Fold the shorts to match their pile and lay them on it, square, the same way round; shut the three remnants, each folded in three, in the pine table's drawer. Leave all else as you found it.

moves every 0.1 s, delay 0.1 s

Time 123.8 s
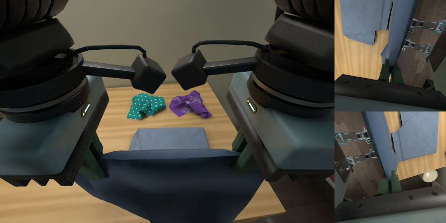C543 R525554277500600500499500600007e602513282 L476554276500600500501500400007e400512283 E500543

hold
hold
hold
hold
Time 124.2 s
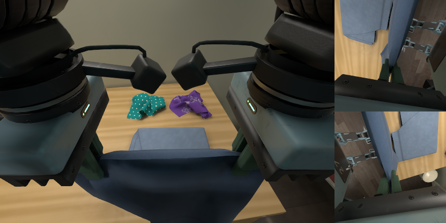C543 R525554277500600500499500600007e602513282 L476554276500600500501500400007e400511282 E500543

hold
R504501504 L504501504
R509503509500499500500 L509503508500499500500
R512504511 L511504509500498500500
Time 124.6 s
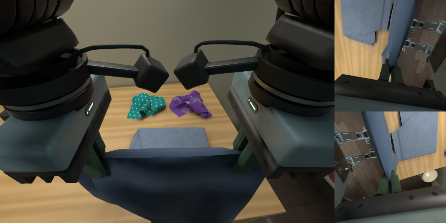C543 R527555278500600500499500600007e602513282 L477555277500600500501500400007e400512283 E500543

R511504510499499500500 L510505508
R506508507 L506509506
R502514504500500499500 L502513503
R500516502 L499516502
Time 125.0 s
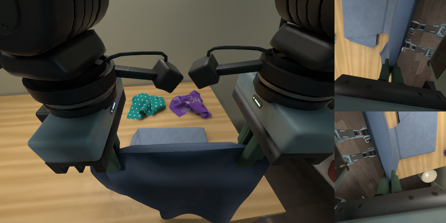C543 R530559282500600500497500600007e606518282 L480559280500600500503500400008e404514286 E500543

R499515502 L499516502
R499514506501500500500 L499515506501500500500
R500513511502500500500 L500513511
R500513514 L500512514502500500500
